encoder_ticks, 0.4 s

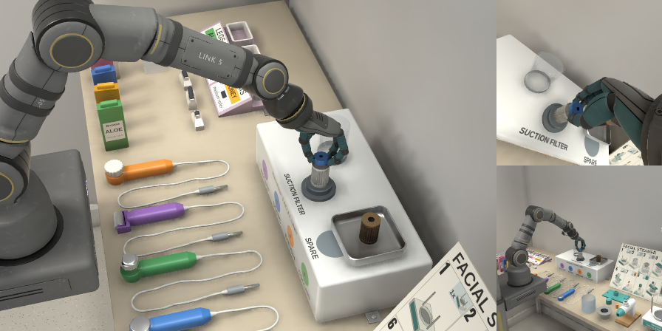R joints 5 28 8 97 -29 23 37, 589 3 81, -2 1 -100, 98 -22 -2, 19, tips 11 25 104, 18 55 105, 3 56 105. Torso joints 568. Base. Camera 248 -866 960, 17 70 -70, 97 -25 -1
2106,2361,2138,3146,1720,2314,2466,19,11,25,104,18,55,105,3,56,105,568,0,0,2048

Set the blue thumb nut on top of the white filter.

1826,2530,1901,2881,1689,2767,3144,4,14,39,100,17,44,102,4,49,103,566,0,0,2048
